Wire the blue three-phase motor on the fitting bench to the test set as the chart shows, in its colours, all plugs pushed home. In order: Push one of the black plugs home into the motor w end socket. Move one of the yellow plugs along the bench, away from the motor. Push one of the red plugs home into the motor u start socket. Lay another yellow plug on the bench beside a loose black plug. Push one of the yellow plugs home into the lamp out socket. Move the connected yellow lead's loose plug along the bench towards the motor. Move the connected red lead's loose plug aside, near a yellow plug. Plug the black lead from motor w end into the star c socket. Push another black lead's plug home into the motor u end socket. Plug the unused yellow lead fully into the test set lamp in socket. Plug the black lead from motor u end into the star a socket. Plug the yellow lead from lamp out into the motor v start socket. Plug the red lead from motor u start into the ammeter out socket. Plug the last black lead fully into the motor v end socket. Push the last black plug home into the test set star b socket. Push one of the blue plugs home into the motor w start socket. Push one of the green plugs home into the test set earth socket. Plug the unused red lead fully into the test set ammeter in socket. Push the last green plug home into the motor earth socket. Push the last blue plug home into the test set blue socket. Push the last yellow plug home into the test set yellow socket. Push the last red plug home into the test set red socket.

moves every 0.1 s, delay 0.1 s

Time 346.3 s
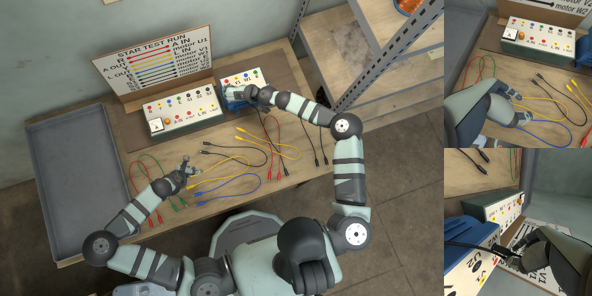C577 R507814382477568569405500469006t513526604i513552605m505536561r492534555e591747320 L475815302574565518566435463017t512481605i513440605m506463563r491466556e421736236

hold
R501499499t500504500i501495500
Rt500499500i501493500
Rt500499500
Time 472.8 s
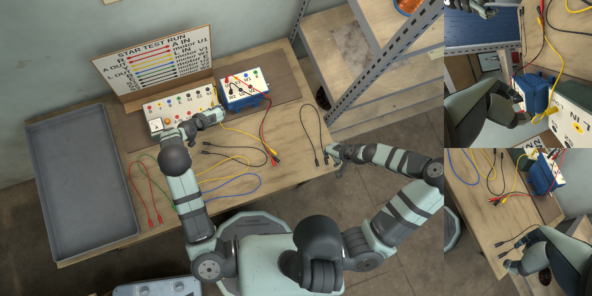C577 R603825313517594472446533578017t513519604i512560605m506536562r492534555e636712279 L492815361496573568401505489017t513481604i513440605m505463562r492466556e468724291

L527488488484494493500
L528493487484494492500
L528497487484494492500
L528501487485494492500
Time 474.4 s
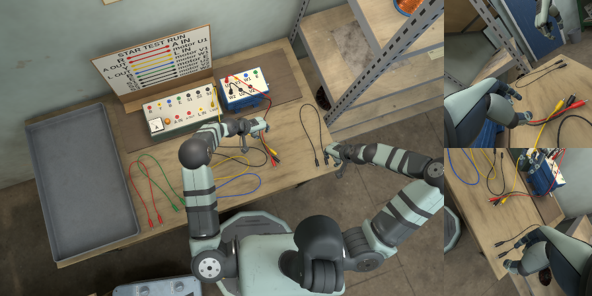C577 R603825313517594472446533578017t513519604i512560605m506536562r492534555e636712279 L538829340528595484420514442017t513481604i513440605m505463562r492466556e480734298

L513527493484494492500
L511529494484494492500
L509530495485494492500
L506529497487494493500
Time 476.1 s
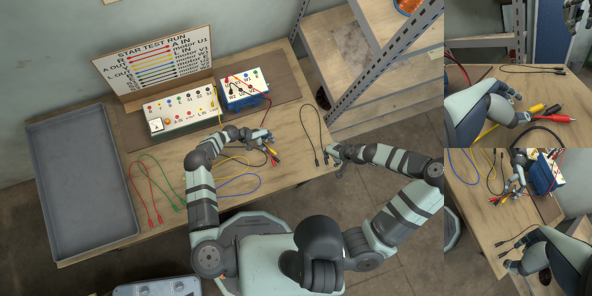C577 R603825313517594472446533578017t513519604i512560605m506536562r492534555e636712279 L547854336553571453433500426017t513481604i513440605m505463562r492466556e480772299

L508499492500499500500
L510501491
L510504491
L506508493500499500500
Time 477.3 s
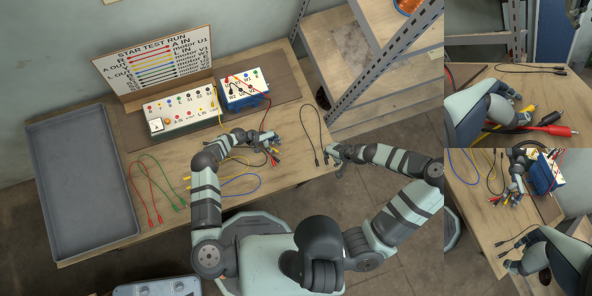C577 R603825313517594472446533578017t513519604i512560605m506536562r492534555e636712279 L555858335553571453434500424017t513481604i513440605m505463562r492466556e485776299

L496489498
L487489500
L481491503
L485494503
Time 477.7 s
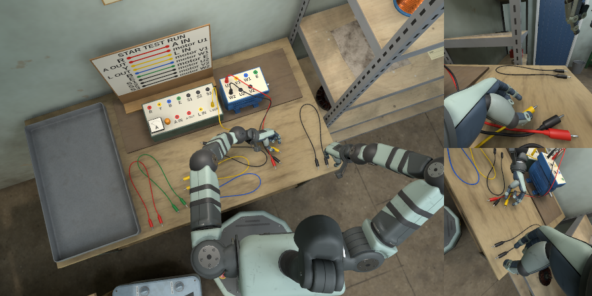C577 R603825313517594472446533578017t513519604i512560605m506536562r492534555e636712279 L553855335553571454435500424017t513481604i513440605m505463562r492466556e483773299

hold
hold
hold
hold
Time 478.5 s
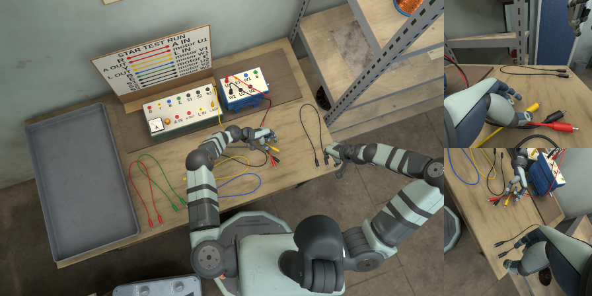C577 R603825313517594472446533578017t513519604i512560605m506536562r492534555e636712279 L550855336555571455437500422017t513481604i513440605m505463562r492466556e481771299

L503510493500486500500t500500501i500500501m500501500r500499500
L503510495500491500500t500499500i500502500r500499500
L502509497t500496499i500504499
L501505498t500499500i500502500r500501500
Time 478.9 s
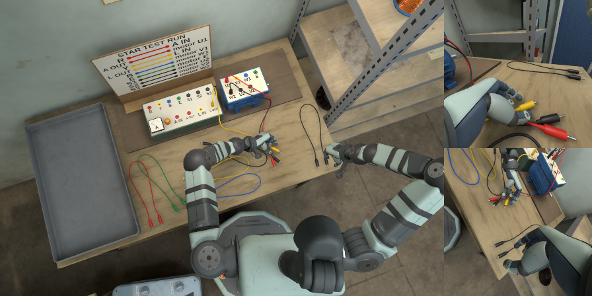C577 R603825313517594472446533578017t513519604i512560605m506536562r492534555e636712279 L552859334562571467453500411015t513480605i513441605m505464562r492466555e480771299

Lt499497500i500502500m500499500r500501500
Lt500493499i501507499m500500498r500500498
Lt500487497i502512497m500500497
Lt500489497i501510497r500500497
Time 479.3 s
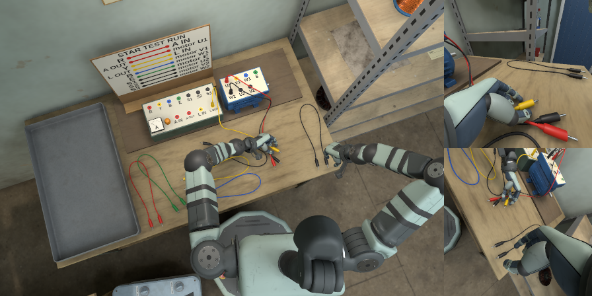C577 R603825313517594472446533578017t513519604i512560605m506536562r492534555e636712279 L552860333563571467454500411010t514476604i513445605m505464562r492466555e480773299

L500500499t500487496i501511496m500500497r500500498
L500500499t500490497i501509497m500500497r500500498
Lt499492498i501507498r500500498
Lt499490497i501509498m500500497r500500498
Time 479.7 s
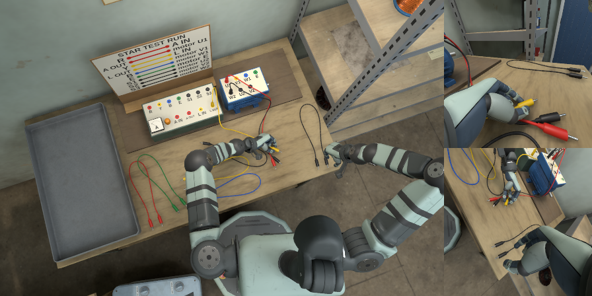C577 R603825313517594472446533578017t513519604i512560605m506536562r492534555e636712279 L553860333563571467454500411001t515471603i513451603m505464558r492466552e480773299

Lt500488496i502511497r500500498
Lt500486495i502513495m500500497r500500498
Lt500484494i502514494r500499498
Li502514494m500499498r500499498
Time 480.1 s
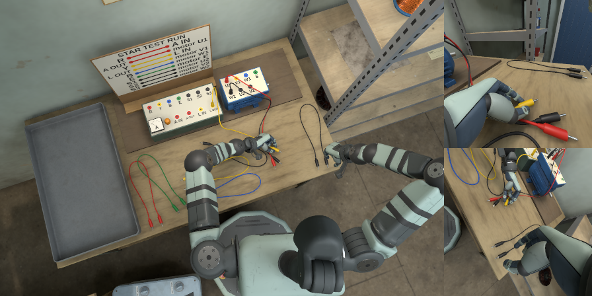C577 R603825313517594472446533578017t513519604i512560605m506536562r492534555e636712279 L553860333563571467454500411001t514471603i514451604m506464555r492466550e480773299

Lt501483494i503515494
L500497500500499500500m500499499r500499499
L501491501500498500500
L503486506501494500500t500487495i501512495r500499499
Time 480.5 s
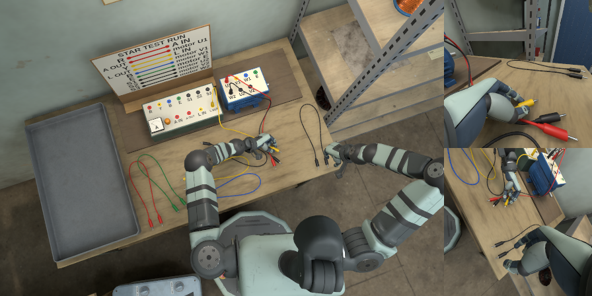C577 R603825313517594472446533578017t513519604i512560605m506536562r492534555e636712279 L553860334563571467454500411001t514470604i515451604m506463553r492465548e480772299

L506487511501489500500t500494498i500507498
L507491513500486499500t500495498i499505498
L506494515500485499500
L504496515500484500500t501494498
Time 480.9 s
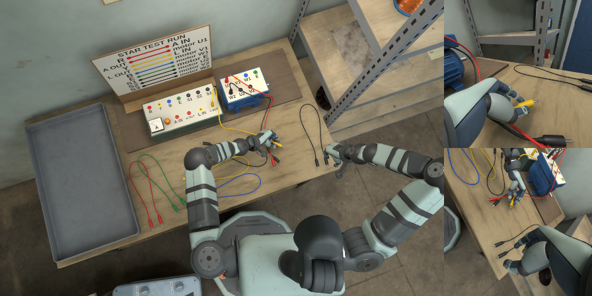C577 R603825313517594472446533578017t513519604i512560605m506536562r492534555e636712279 L555855338567571477468500405002t513471604i514450605m506463553r492464547e480769300

L503499515500485500500t501493498i501507498
L501501515500485500500
L500504514500485500500
L500508512500487500500
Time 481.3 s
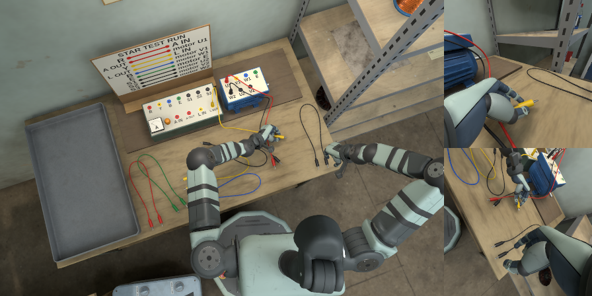C577 R603825313517594472446533578017t513519604i512560605m506536562r492534555e636712279 L557855346571571493490500400002t513471604i513450604m506463553r492464547e482769300

L501512507500491500500
L500509503
L499504501500499500500
hold
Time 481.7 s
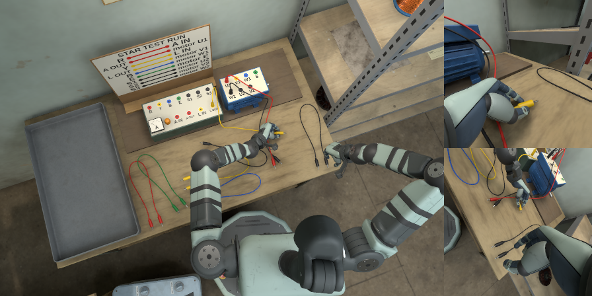C577 R603825313517594472446533578017t513519604i512560605m506536562r492534555e636712279 L557859350571571503504500400002t513471604i513450605m506463553r492464547e485774299

hold
Lt502494498i501506498
Lt501497499i501503499
Lt499500500i500499500
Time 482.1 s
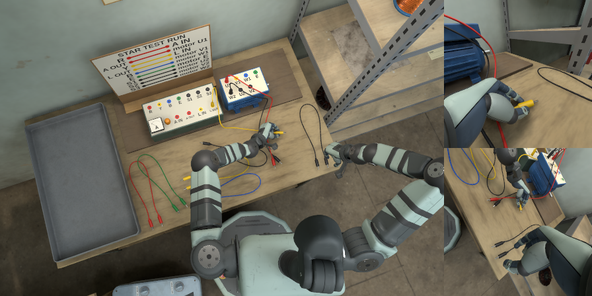C577 R603825313517594472446533578017t513519604i512560605m506536562r492534555e636712279 L557860351571571503504500400002t514471604i513450605m506463553r492464547e485774299

Lt500501500
Lt500501500
Lt500501500i500499500
Lt500502500i500498500
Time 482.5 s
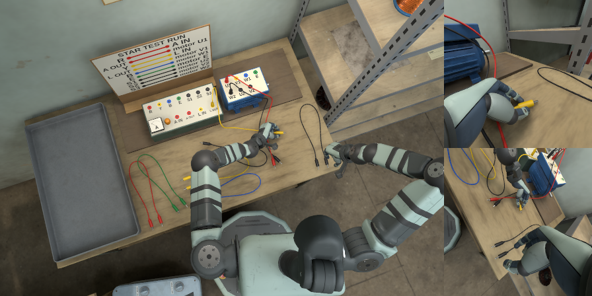C577 R603825313517594472446533578017t513519604i512560605m506536562r492534555e636712279 L557859351571571503504500400004t513472604i513449605m506463553r492464547e485774299

Lt500505500i500495500m500500501r500501501
Lt499506500i499495500m500500502r500501504
Lt499505501i499495501m500502506r500502505
Lt500502501i500498501m500502507r500502505
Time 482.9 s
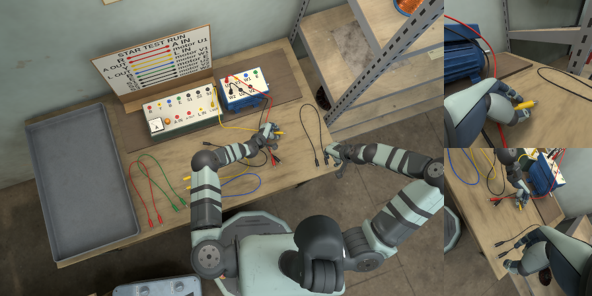C577 R603825313517594472446533578017t513519604i512560605m506536562r492534555e636712279 L557859351571571503504500400010t513476604i513445605m506463553r492465548e485774299

L498495498t500503500i500497500m500501506r500501504
L495491498i500498500r500500503
L490487499m500499503r500500502
L485485499m500499501
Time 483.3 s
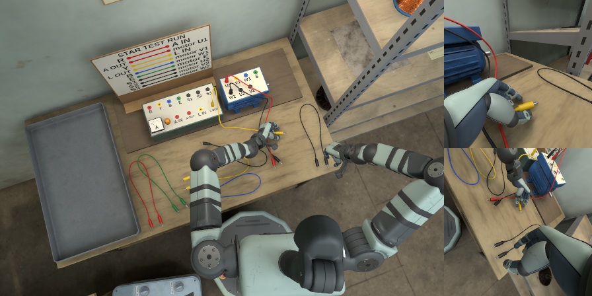C577 R603825313517594472446533578017t513519604i512560605m506536562r492534555e636712279 L557858350571571503504500400015t513480604i513441605m506464561r492466554e484772300

L488488499t500501500m500499501r500500501e487492500
hold
hold
L499499499
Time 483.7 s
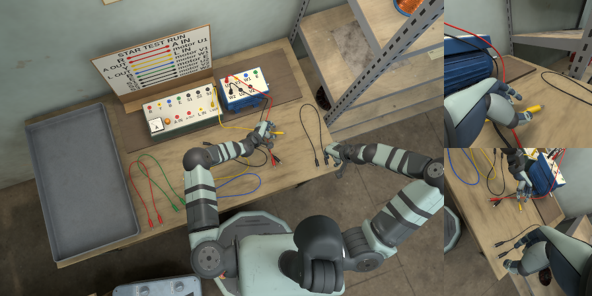C577 R603825313517594472446533578017t513519604i512560605m506536562r492534555e636712279 L552853350571571503504500400017t513481604i513440606m506463562r492466555e479768300

hold
hold
hold
hold
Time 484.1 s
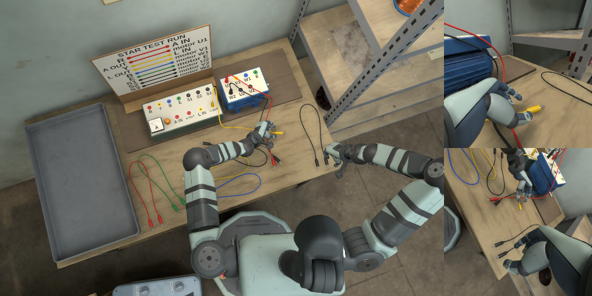C577 R603825313517594472446533578017t513519604i512560605m506536562r492534555e636712279 L552853351571571503504500400017t513481604i513440606m506463562r492466555e479768300

hold
L499500499
hold
hold
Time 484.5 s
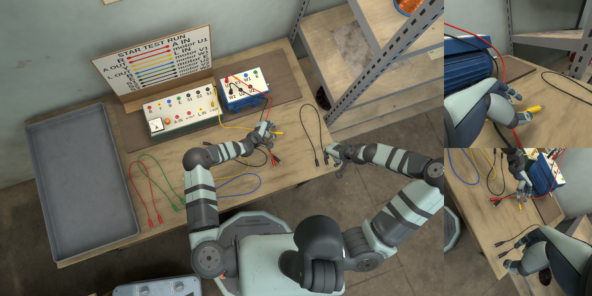C577 R603825313517594472446533578017t513519604i512560605m506536562r492534555e636712279 L552853351571571503504500400017t513481604i513440606m506463562r492466555e479768300

L499496499500503500500
L499493498501508500500
L498490496501512500500
L498490494500516500500
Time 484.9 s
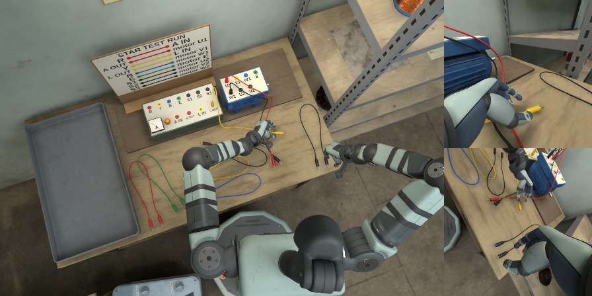C577 R603825313517594472446533578017t513519604i512560605m506536562r492534555e636712279 L552852350571571499498500400017t513481604i513440606m506463562r492466555e479767300

L499490492500517500500
L499491490500517500500
L498492489500518500500
L498493489500518500500
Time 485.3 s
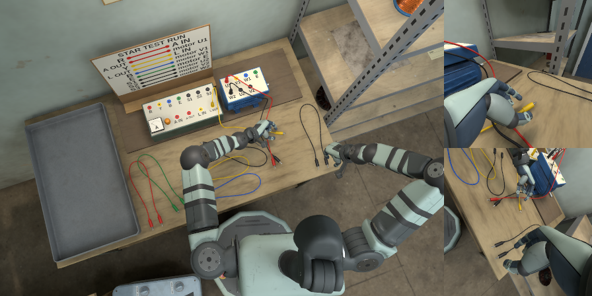C577 R603825313517594472446533578017t513519604i512560605m506536562r492534555e636712279 L552848347568571482474500403017t513481604i513440606m506463562r492466555e478764300

L499495488500517500500
L500496488500517499500
L499498487500517500500
L499499487500517500500
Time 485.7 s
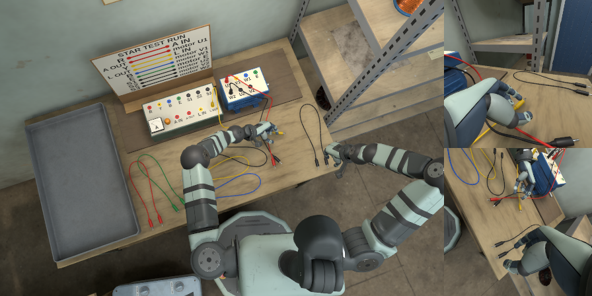C577 R603825313517594472446533578017t513519604i512560605m506536562r492534555e636712279 L551846342561571464450500414017t513481604i513440606m506463562r492466555e478763300

L499499488500517500500
L499500487500518500500
L500501487500518500500
L500502487500517500500
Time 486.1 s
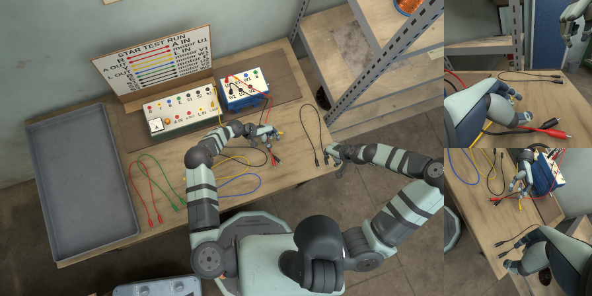C577 R603825313517594472446533578017t513519604i512560605m506536562r492534555e636712279 L551846336549571449428500430017t513481604i513440606m506463562r492466555e481766300

L500503487500517500500
L499504487500517500500
L500506489500517500500
L500507490500517500500
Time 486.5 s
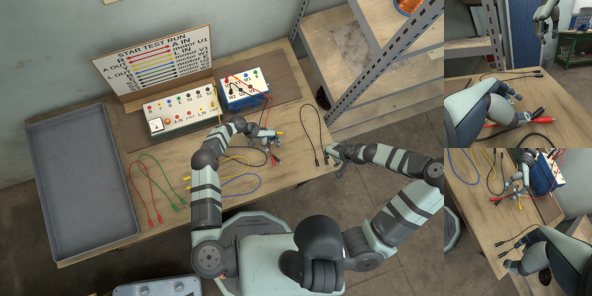C577 R603825313517594472446533578017t513519604i512560605m506536562r492534555e636712279 L550848330534571438413500451017t513481604i513440606m506463562r492466555e486773300

L501508491500516500500
L500508493501513500500
L499509495501510500500
L499507496500507500500
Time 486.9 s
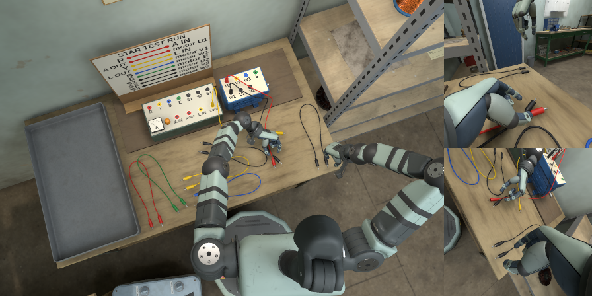C577 R603825313517594472446533578017t513519604i512560605m506536562r492534555e636712279 L550852327519571432404500473017t513481604i513440606m506463562r492466555e495785295

hold
L499499497
L498499497500500500500
hold
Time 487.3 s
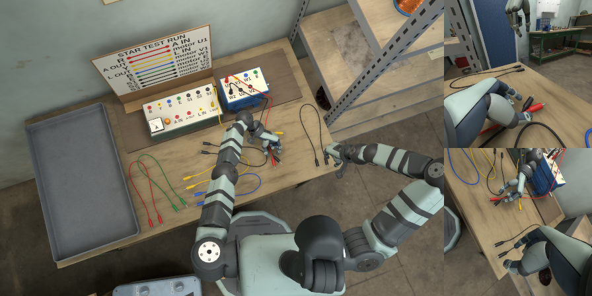C577 R603825313517594472446533578017t513519604i512560605m506536562r492534555e636712279 L551854327515571431402500479017t513481604i513440606m506463562r492466555e501791292

hold
hold
hold
L500500493502500500500t500499501i500502500e488492506
L501503487504499501500t500496501i500506500e479481512
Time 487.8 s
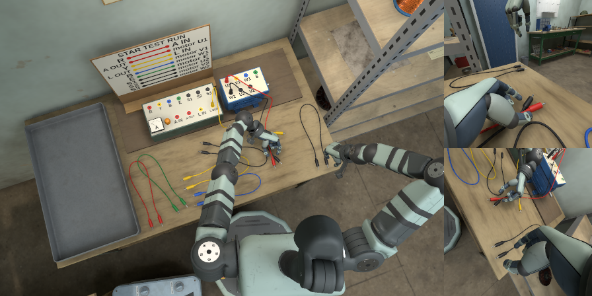C577 R603825313517594472446533578017t513519604i512560605m506536562r492534555e636712279 L551854327514571431402500479017t513481604i513440606m506463562r492466555e501791292

L500505485504498501500
L500507486504498500500t500497499i500503499
L501509490t501490498i501509498m500500499r500500499
L500511493t500498500i499499501m499500500r500500501
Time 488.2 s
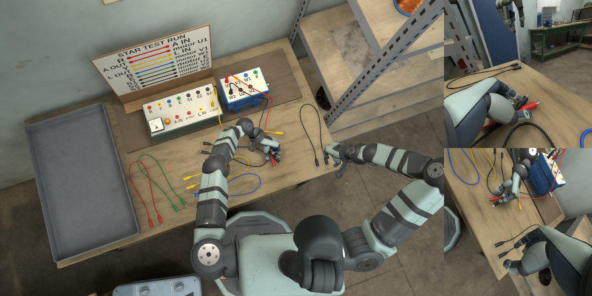C577 R603825313517594472446533578017t513519604i512560605m506536562r492534555e636712279 L551857322516575436403500477009t513477604i514448604m506463562r492466555e494783297

L500508496r500500501
Li499494501m500500501
Lt499502500i499495500
Lt499502500
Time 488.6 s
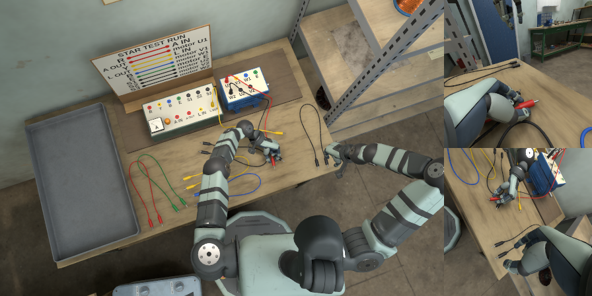C577 R603825313517594472446533578017t513519604i512560605m506536562r492534555e636712279 L551860321516575436403500477007t513475605i513448605m505463562r492466556e494785296

Lt499500500i499497501
Lt499495500i500502501r500500499
Li500503500
Lt500495500i501506500
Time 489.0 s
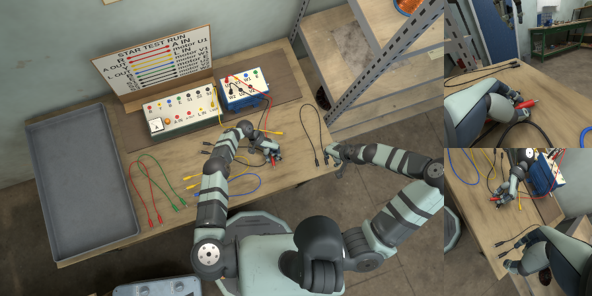C577 R603825313517594472446533578017t513519604i512560605m506536562r492534555e636712279 L551859321516575436403500477006t513474605i513448606m505463563r492466556e494784296

Lt499495500i501506500
Lt499494498i501505498
Lt500487495i502512495m500500498r500500498
Lt501480492i503518492m500500497
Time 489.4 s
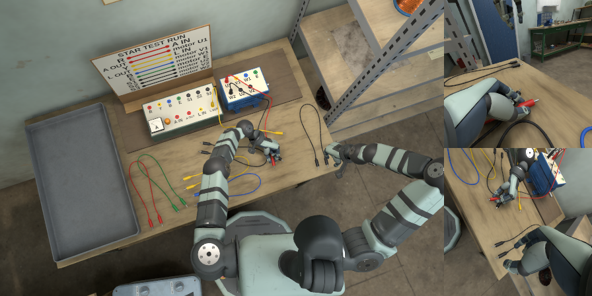C577 R603825313517594472446533578017t513519604i512560605m506536562r492534555e636712279 L551860321515575436403500477003t514472605i514451606m505463562r492466555e494784296

Lt501480492i503519492r500500497
Li503518492m500500497
Lt500483493i502516493r500500498
Lt499489496i500510496m500500497r500500498
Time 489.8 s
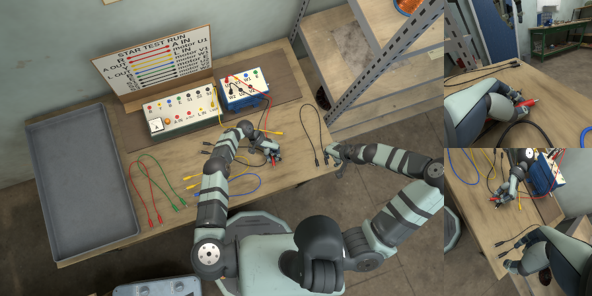C577 R603825313517594472446533578017t513519604i512560605m506536562r492534555e636712279 L551860321515575436403500477001t514471604i515451605m505463559r492466552e494785296

Lt499491497i500508497r500500498
Lm500500497r500500498
Lt500489497i502510497r500499498
Lt500487496i502513496m500500498r500499498
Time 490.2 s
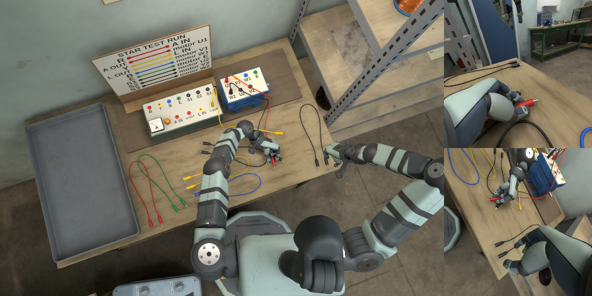C577 R603825313517594472446533578017t513519604i512560605m506536562r492534555e636712279 L551860321515575436403500477002t514471604i513451605m506463556r492466550e494785296

L499495499t501484494i503515494m500500498
L499487499t501482493i503517492r500499499
L503481503500496500500t501486495i503514494m500499498r500499499
L510478507500490500500t500491497i501509497r500499499
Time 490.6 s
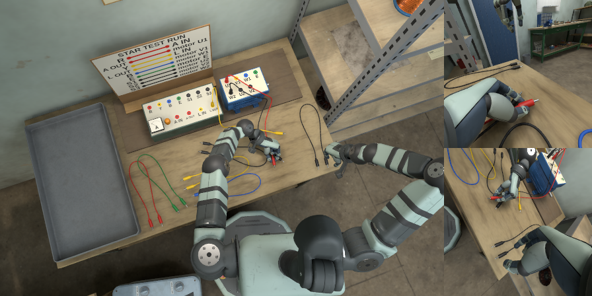C577 R603825313517594472446533578017t513519604i512560605m506536562r492534555e636712279 L551856321516575436403500476001t514470604i514451605m506463554r492465548e494782297

L514481510500487500500
L515488512500485500500i500509497
L515495513500484500500
L514499513500484499500
